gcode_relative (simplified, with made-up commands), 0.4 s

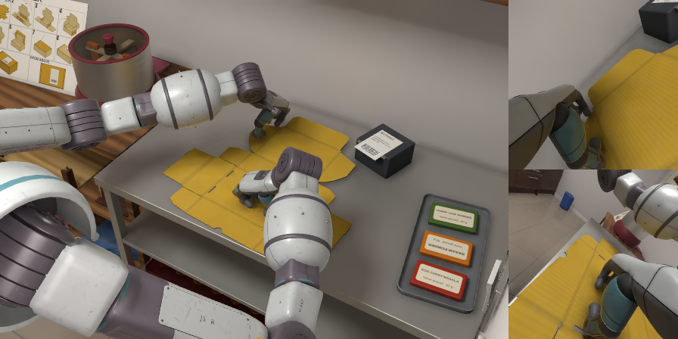R 680 -138 -2, 14 3 -99, -3 100 3, 18, tips 23 31 129, 26 85 131, 9 54 90. L 947 38 16, -6 15 -99, -100 -1 6, 32, tips 24 -24 133, 24 -97 137, 8 -54 93. Base. Camera -144 -808 1085, 58 48 -66, 63 -78 -2

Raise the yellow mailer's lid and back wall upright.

T1 G91 G1 X0.0 Y0.0 Z0.0 A0.0 B0.0 C0.0 S25.1
T1 M100 (middle) 0.0 -0.2 1.3
T2 G91 G1 X-11.6 Y0.4 Z35.8 A-11.6 B0.2 C0.3 S16.6
T2 M100 (index) 1.0 3.5 -1.2
